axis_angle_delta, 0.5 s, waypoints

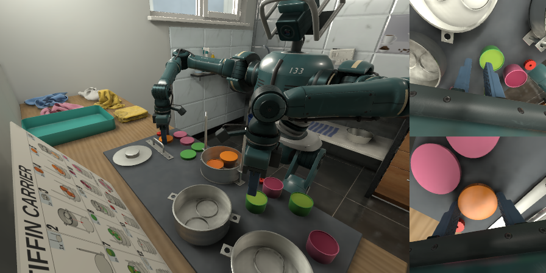R 437 -315 22, -1 0 -100, 64 77 0, 62. L 487 182 110, 0 0 -100, -90 -43 0, 22. Base. Camera 815 368 433, -59 -66 -47, -75 66 1

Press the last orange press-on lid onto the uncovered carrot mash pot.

right position: -3.3 5.7 4.7; rotation: 0.01 -0.03 1.00 5.8; gripper: 5.2
left position: 0.0 0.0 0.0
base: 0.0 0.0 0.0
